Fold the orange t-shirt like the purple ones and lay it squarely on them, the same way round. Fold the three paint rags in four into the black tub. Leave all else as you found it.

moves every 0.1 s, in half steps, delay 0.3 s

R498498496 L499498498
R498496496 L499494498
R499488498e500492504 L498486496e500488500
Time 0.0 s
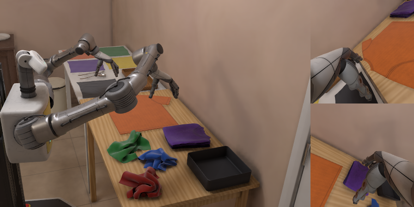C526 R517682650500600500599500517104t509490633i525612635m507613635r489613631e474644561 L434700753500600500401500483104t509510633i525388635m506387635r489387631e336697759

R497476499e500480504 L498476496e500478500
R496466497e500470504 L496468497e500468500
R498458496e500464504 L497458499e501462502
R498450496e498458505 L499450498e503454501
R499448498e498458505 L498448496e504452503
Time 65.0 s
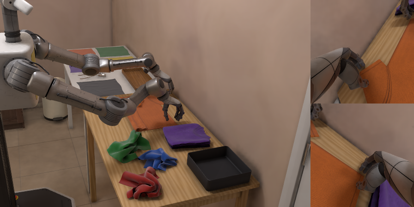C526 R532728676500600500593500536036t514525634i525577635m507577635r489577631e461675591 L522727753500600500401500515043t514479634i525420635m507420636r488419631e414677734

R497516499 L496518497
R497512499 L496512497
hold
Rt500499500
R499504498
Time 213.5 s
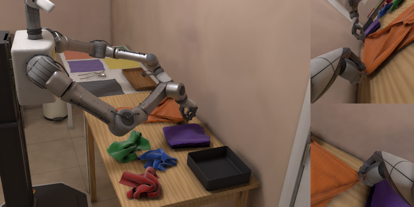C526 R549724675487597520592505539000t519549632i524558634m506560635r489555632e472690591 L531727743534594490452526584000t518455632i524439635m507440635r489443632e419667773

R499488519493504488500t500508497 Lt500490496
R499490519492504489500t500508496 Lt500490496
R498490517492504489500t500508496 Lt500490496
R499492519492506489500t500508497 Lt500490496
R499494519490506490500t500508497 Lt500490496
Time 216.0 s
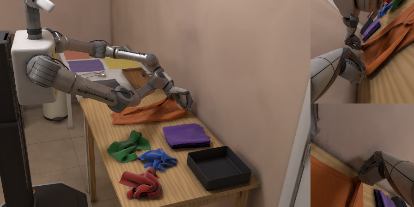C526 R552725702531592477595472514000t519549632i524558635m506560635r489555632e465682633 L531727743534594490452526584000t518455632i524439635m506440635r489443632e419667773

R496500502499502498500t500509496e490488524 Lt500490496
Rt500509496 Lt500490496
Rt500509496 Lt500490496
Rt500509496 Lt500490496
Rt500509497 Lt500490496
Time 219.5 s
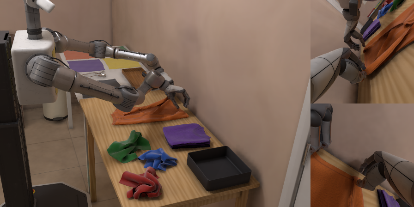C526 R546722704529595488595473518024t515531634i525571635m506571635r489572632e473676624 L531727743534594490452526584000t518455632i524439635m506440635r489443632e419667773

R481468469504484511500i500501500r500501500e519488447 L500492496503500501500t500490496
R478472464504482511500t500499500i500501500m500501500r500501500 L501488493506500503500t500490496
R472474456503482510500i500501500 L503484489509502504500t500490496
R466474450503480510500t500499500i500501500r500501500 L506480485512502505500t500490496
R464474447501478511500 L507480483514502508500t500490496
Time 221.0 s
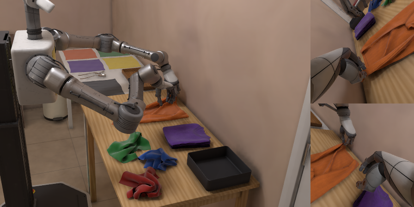C526 R520702672507600505576492565033t514526634i525575635m506576635r489576632e480671568 L535721736520597514455497589000t518455632i524439635m506440635r489443632e430654767

R453496473497482504500t500499500m500501500 L506496478515502506500t500490496
R453494476497482504500 L506498478515502506500t500490496
R455494477497480504500 L506502478515502508500t500490496
R455494477497480504500 L507504476515504506500t500490496
R456496478497482504500r500501499 L506508474515504506500t500490496
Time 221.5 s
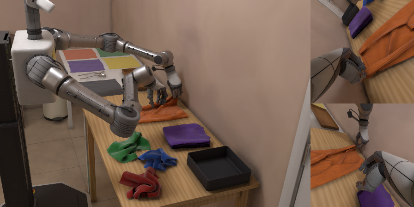C526 R508701664504600504563495577035t514525634i525576635m506576635r489576632e477668557 L538720730514595527457481589000t518455632i524439635m506440634r489443632e438651760

R460496481496484502500e497480479 L506508478515502506500t500490496
R464496483496486502500r500501500 L506508478515502506500t500490496
R468496488496488502500 L505508479512502505500t500490496
R474498489497490504500 L502504483511500503500t500490496
R480498493498492501500 L500504488508500502500t500490496
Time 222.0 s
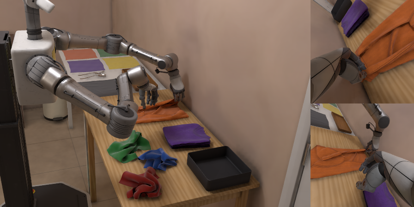C526 R497700658502600502550498587035t514525634i525576635m506577635r489577631e475665549 L540722725509592539461467586000t518455632i524439635m506441634r489443632e445650750

R485498497498494501500 L501502493505502502500t500490496
L498500496t500490496
R496498500 Lt500490496
L496498502t500490496
Lt500490496
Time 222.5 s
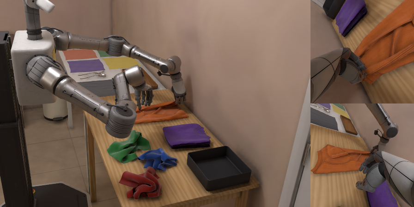C526 R492700656500600500543500590035t514525634i525576635m506577635r489577631e474662546 L542724722506589546464459584000t518455632i524439635m506441634r489443632e449650742

R498498501 Lt500490496
Lt500490496
R499498503 L496498500t500490496
R498498505 L494500501t500490496
Lt500490496
L496498502t500490496
R498500501 Lt500490496
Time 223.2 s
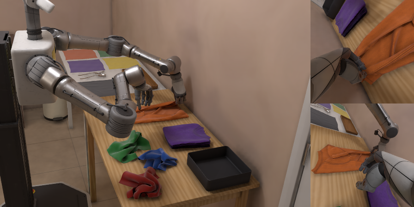C526 R492700656500600500543500590035t514525634i525576635m506577635r489577631e475662546 L542724722507589546463459584000t518455632i524439635m506441634r489443632e449650742

Lt500490496
R498498501 Lt500490496
R496498505500498500500 L497498499t500490496
R492502514500492500500 Lt500490496
R488506525500486500500r500499500 L497498499t500490496
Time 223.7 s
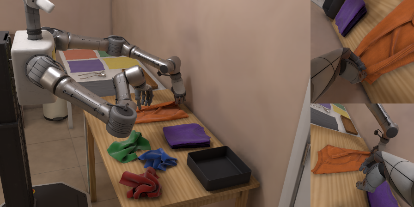C526 R492700657500600500543500590035t514525634i525576635m506577635r489577631e475662546 L541724722507589546463459584000t518455632i524439635m506441634r489443632e448650742

R484508534500482500500 L497500499501500502500t500490496
R483510539500480500500t500501500i500499500m500499500r500499500 L496500497t500490496
R480514543500476500500 L498500496502500499500t500490496
R477514545502474499500t500502500r500499500 L498498496502500499500t500490496
R476514547502474499500t500501500m500499500 L496500497t500490496e509498484
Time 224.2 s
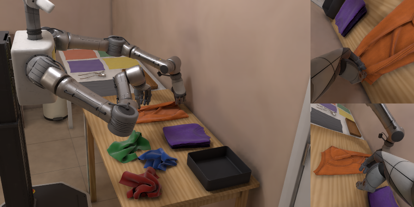C526 R490701661500600500534500594035t514525634i525576635m506577635r489577631e476663550 L541724722506589546464459584000t518455632i524439635m506441634r489443632e449650741

R476516547500472500500i500499500m500499500r500499500 L498500496503500501500t500490496
R477516546500472500500 L498500496t500490496
R479518541502474499500m500499500 L497500495t500490496
R480516538502478499500 L497500495503502501500t500490496
R480516534500478500500 L497500495t500490496
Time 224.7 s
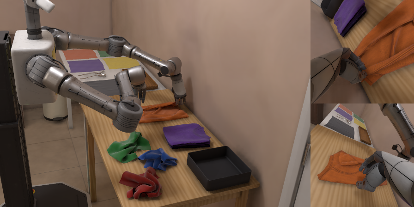C526 R484706674500600500510500599032t515527634i525575635m506575635r489575631e480664561 L542725721506588548464457583000t518455632i524439635m506441634r489443632e450649739

R482518530500478500500 L497500495t500490496
R483518527500478500500t500501500i500499500r500499500 L498500496503500501500t500490496
R481520528500478500500 L498500496t500490496
R481522528502478499500 L499500494t500490496
R481522528503478501500 L497500495t500490496
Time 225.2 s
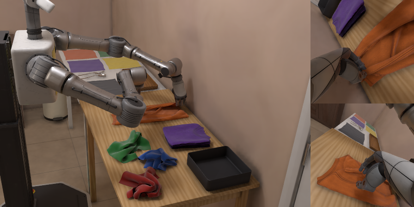C526 R480711684500600500487500599032t515527634i525574635m506574635r489575631e483665572 L542726719506587549465456583000t518455632i524439635m506441634r489443632e450650737

R481522524500480500500t500501500m500499500 L497500495503500501500t500490496
R481522524500480500500 Lt500490496
R485520522500482500500 L498500496t500490496
R487518518500484500500 L496500497t500490496
R487514514500488500500 Lt500490496
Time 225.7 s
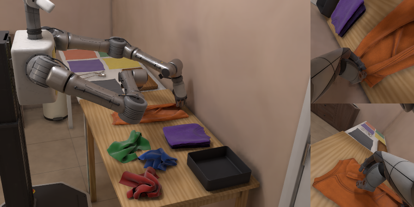C526 R475718691500600500467500594030t515528634i525573635m506574635r489574631e483667581 L542727718505586550465454582000t518455632i524439635m506441634r489443632e451650735

R491510509500492500500 L496498497t500490496
R491506505500494500500 Lt500490496
L496498497503502501500t500490496
Lt500490496
L496496497500500500500t500490496
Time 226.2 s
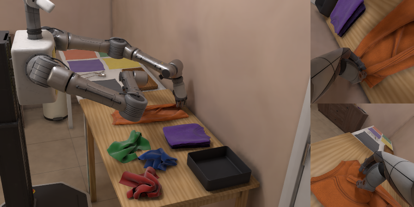C526 R472722696500600500455500589029t515528634i525573635m506573635r489574631e483668588 L543727718505586551465454582000t518455632i524439635m506441634r489443632e452650734

L496496500t500490496
Lt500490496
R498500501 Lt500490496
R500502500 Lt500490496
R499506498 Lt500490496
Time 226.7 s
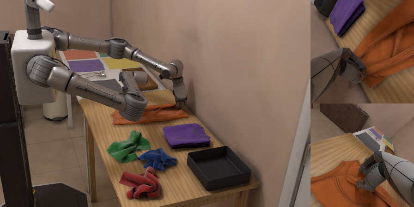C526 R472723696500600500453500589029t515528634i525573635m506573635r489574631e483668588 L543727718505586551466453582000t518455632i524439635m506441634r489443632e452650733

R496510497 Lt500490496
R496512497 Lt500490496
R499514498 Lt500490496
R499516498 Lt500490496
R497518499 Lt500490496
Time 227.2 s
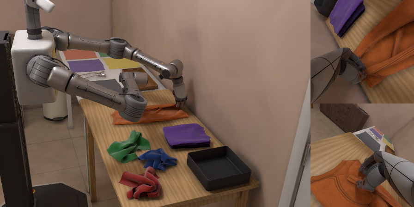C526 R472724696500600500454500589029t515528634i525573635m506573635r489574631e483669588 L543727718505586551466453582000t518455632i524439635m506441634r489443632e452650733

R496518497 Lt500490496
R498516496 Lt500490496
R498512496 Lt500490496
R497510499 Lt500490496
R497506499 Lt500490496
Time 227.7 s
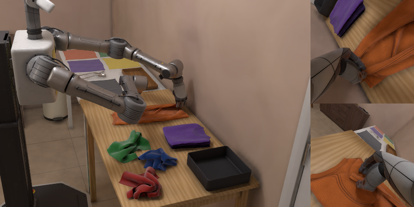C526 R472729696500600500453500589029t515528634i525573635m506573635r489574631e482671588 L543727718505586551466453582000t518455632i524439635m506441634r489443632e452650733

R497502499 Lt500490496
Lt500490496
Lt500490496
Lt500490496
Lt500490496
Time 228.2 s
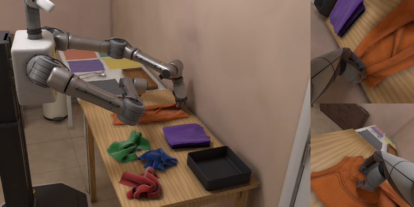C526 R471732695500600500454500589029t515528634i525573635m506573635r489574631e481673588 L543727718505586551466453582000t518455632i524439635m506441634r489443632e452650733

Rt500501500i500498500m500499500r500499500 Lt500490496
R499498498t500504500r500495500 Lt500490496
R501498497t501510498i499494499m500497499r500494500 Lt500490496
R500498496t501516496i499491498m500495499r500494500 Lt500490496
R500500496t501515495i499491497m500495498r500496500 Lt500490496
R500500496t500510497m500496499r500497500 Lt500490496
R500498496t499505498i500497499m500497499r500498500 Lt500490496
R500498496t499504499m500498500 Lt500490496
R500498496t499504499i500497500m500498500r500499500 Lt500490496
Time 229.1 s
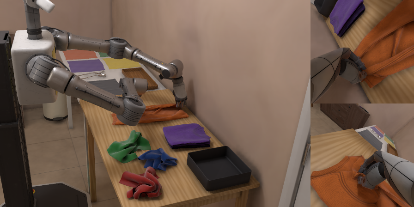C526 R472732695500600500454500589007t518543631i524564633m506568634r489567631e481673587 L543727718505586551466453582000t518455632i524439635m506441634r489443632e452650733

R500498496t499504499i499496499r500498500 Lt500490496
Rt499505499i499495499m500498500r500498500 Lt500490496
R500500496t499505499m500498500r500498500 Lt500490496
Rt499506498i500495499m500498500 Lt500490496
R500498496t500506498i500494499m500497500r500498500 Lt500490496
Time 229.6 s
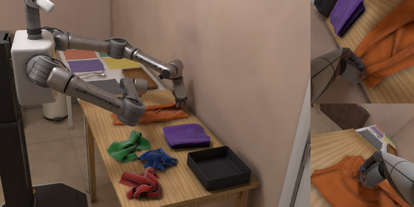C526 R472732694500600500454500589002t518546631i524563634m506565634r489564631e481673586 L543727718505586551466453582000t518455632i524439635m506441634r489443632e452650733

R500498496t500507498r500498500 Lt500490496
Rt500507497i499494498m500497499r500498500 Lt500490496
R498498496t500508497i499493498m500497499r500498500 Lt500490496
Rt500508497 Lt500490496
R499500498t500508497m500497499 Lt500490496
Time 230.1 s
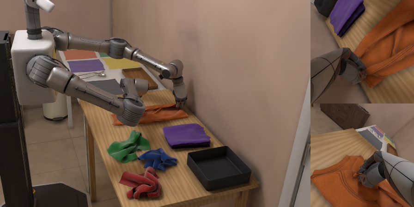C526 R473732693500600500454500589001t518546631i525562634m506563634r489561631e481673585 L543727718505586551466453582000t518455632i524439635m506441634r489443632e452650733

Rt500509497r500499500 Lt500490496
Rt500509497m500497499 Lt500490496
Rt500509497i499493497 Lt500490496
Rt500509497i499492497r500499500 Lt500490496
Rt500509497 Lt500490496
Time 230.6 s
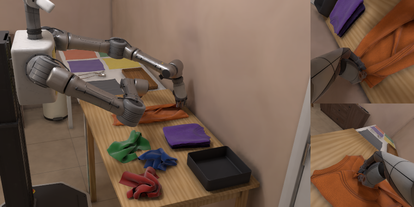C526 R473732693500600500454500589000t518546632i525562635m507562634r489559632e481673585 L543727718505586551466453582000t518455632i524439635m506441634r489443632e452650733

Rt500509497 Lt500490496
Rt500509497 Lt500490496
Rt500509496m500496499 Lt500490496
Rt500509496 Lt500490496
Rt500510497 Lt500490496
Rt500510497 Lt500490496
Rt500510496 Lt500490496
R499498498t500510496i498491497m499496498r500499500 Lt500490496
R499496498499500498500t500510496 Lt500490496
R501492497498498496500t500510496 Lt500490496
R502488499496498497500t500510496 Lt500490496
R504486498495498498500t500510496 Lt500490496
R504486498494496497500t500510496 Lt500490496
R504484498494496497500t500510496 Lt500490496
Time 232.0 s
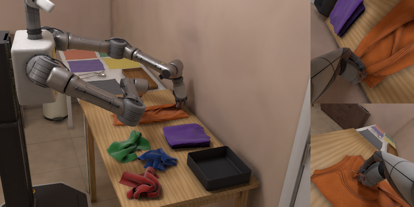C526 R473731692501600499453501588000t518546632i524562635m506561634r489557632e482672585 L543727718505586551466453582000t518455632i524439635m506441634r489443632e452650733

R504484500494496497500t500510496 Lt500490496
R504482500494496497500t500510496 Lt500490496
R504484498494496497500t500510496 Lt500490496
R504484498495496496500t500510496 Lt500490496
R504486498495498496500t500510496 Lt500490496
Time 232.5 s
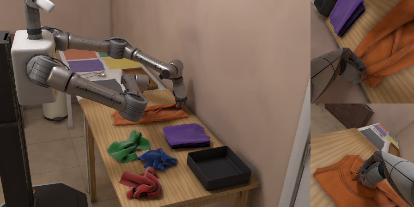C526 R475728692504600494450507587000t518546632i524562635m506560634r489557632e484667588 L543727718505586551466453582000t518455632i524439635m506441634r489443632e452650733

R502490499495498498500t500510496 Lt500490496
R500492500496498497500t500510496 Lt500490496
R500494500t500510496 Lt500490496
R499496498t500510496 Lt500490496
Rt500510496 Lt500490496
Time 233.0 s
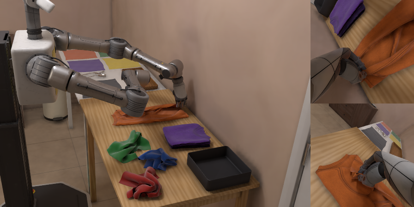C526 R477725691507599489448513585000t518546632i524562635m506560634r489557632e485663590 L543727718505586551466453582000t518455632i524439635m506441634r489443632e452650733

Rt500510496 Lt500490496
Rt500510496 Lt500490496
Rt500510496 Lt500490496
R499500498502500504500t500510496 L497498499t500490496
R501502497508500507500t500510496 L496500497t500490496
R504504495515500508500t500510496 L496502497499500498500t500490496
R506506494519500510500t500510496 L498502496497500499500t500490496
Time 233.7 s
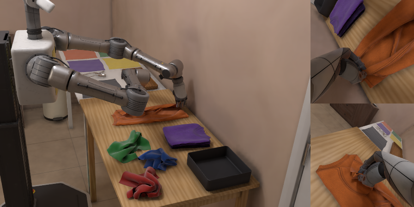C526 R477724691508599488448514584000t518546632i524562635m506560634r489557632e485663590 L543727718505586551466453582000t518455632i524439635m506441634r489443632e452650733

R508508493523500513500t500510496 L498502496497500499500t500490496
R509510491524500514500t500510496 L498502496496500497500t500490496
R507510492522500515500t500510496 L496500497494500497500t500490496
R508510493520500512500t500510496 L496498497491500496500t500490496
R508510493516500509500t500510496 L496498497485500494500t500491497
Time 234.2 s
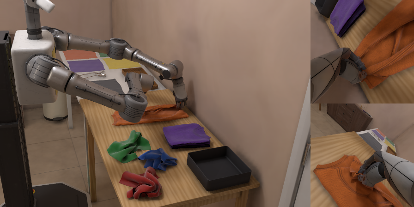C526 R478725691499600503447497585000t518546632i524562635m506560634r489557632e483668583 L543728717505586550466454582000t518455632i524439635m506441634r489443632e452651733

R506508494511500508500t500510496e493514490 L496498497479500491500t499497499i500503499m500499500r500497500
R504506495t500510496 L496498500474500489500t499506501i501497500m500496500r500492500
R503504496t500510496 L496498500471500488500t498512502i501492501m500491501r500491499
R502502495494500497500t500509496m500498499 L495498498471500488500t498510502i500495501m500496501r500494500
R501502493489500492500t499502499i500495498m501500500r500503500 L496498497473500488500t499508501i500495500m500495500r500494500
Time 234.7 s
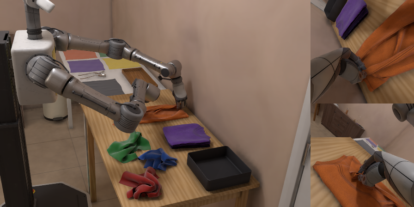C526 R480728690488597519449477583000t518546632i524562635m506560634r489557632e479675577 L543729716509591540464466587000t518455632i524439635m506440635r489443632e449653739

R501502493485500490500t498493501i500501500m501504501r500507500 L496498497475500488500t499503500i500498500m500498500
R501502493483500489500t498487502i500507500m500508501r500509500 L497498495476500490500t499504500i500496500m500495500r500495500e488518511
R502500495483500489500t498490502i500505501m500505501r500506500 L499498494479500491500t500502500i500498500m500498500r500498500
R502500492483500489500t499492501i500506500m500505500r500506500 L499498494479500491500t500503500i500497500m500497500r500497500
R502498492483500489500t500497500i500502500m500502500 L498498492479500491500m500498500
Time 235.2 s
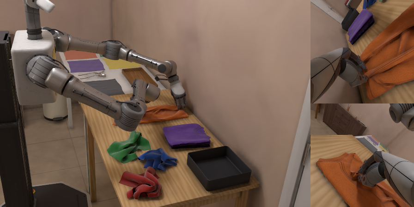C526 R482730688492599513448485584002t518544632i525561635m507561634r489560631e481673578 L544729714520597516462493592019t516467634i525432635m507432635r489431631e443659748

R501498490485500490500t499496500i500504500m500504500r500505500 L497500490480500493500i500498500
R503498489485500490500t500498500i500502500m500502500r500502500 L498500488484500495500
R505498488483500489500t500497500i500503500m500503500r500503500 L500500487488500495500
R505496488483500489500 L501496486490500494500
R505498488485500490500 L500498487494500497500
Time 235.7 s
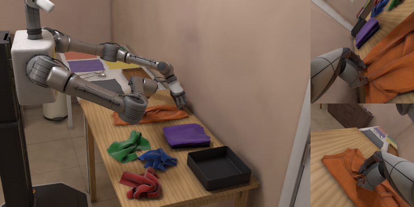C526 R483730685502600497448503585021t515532634i524569635m507569635r489570631e483667581 L544729712528596497462514591026t515471634i525428635m507428635r489427631e439664751

R505498488486500492500 L499498485495500498500
R504498486490500494500 L501496481496500497500
R507496487493500495500 L501496481496500497500
R507496487494500497500 L501496481
R507498487495502498500 L500498484497500499500
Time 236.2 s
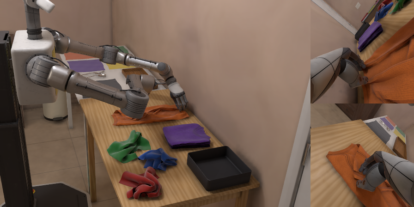C526 R485730682511598483449520583027t515529634i525572635m507572635r489573632e485662585 L545729708531595489463523590027t515471634i525428635m507428635r489427631e438667750

R507498487496502497500 L499496489
R507496487497504499500 L495494496t500501500r500499500
R504494486499504498500 L494486501500496500500
R501492486499506498500i500501500m500501500 L489478504501494502500i500499500m500499500
R500484484502508499500 L483468507500492504500e492478527
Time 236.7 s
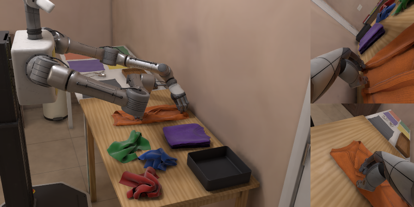C526 R488730678514596477450527583027t515529634i525572635m507572635r489573631e486660585 L546729704532594486463526589027t515471634i525428635m507428635r489427631e439668748

R501474481505512502500t500499500r500501500 L479462511500490504500t500501500i500499500m500499500r500499500e490472535
R500464479506514503500 L475456513500488504500
R499458478506516503500t500498500i500501500m500501500r500502500 L474456512501488506500t500501500i500499500m500499500
R499456478507518505500r500501500e499480464 L476456511501488506500t500501500
R498460480509516504500m500501500r500501500 L479462511500490504500m500499500r500499500
